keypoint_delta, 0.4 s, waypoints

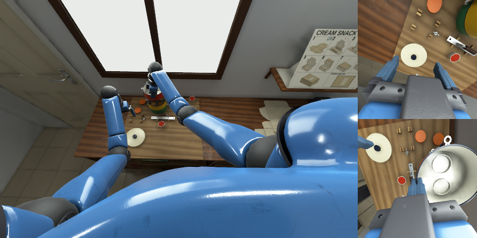R -179 642 547, -24 97 -1, -3 0 100, 4. L -350 682 408, 0 100 0, 97 0 26, 94. Base. Camera 893, 0 87 49, 100 0 0

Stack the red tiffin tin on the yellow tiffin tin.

R501506500500501506500500497 L500500500 B500500500
